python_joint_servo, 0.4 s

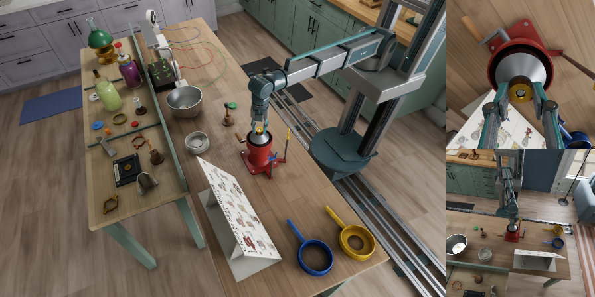R joints -15 100 164 165 0 -99 137, 801 206 222, 0 0 -100, -85 52 0, 31. Torso joints 629. Camera 1167 917 1071, -16 -62 -77, -93 36 -9
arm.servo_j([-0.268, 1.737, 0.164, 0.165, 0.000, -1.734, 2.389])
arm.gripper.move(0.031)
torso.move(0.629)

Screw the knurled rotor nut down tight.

arm.servo_j([-0.268, 1.737, 0.164, 0.165, -0.001, -1.735, 2.894])
arm.gripper.move(0.047)
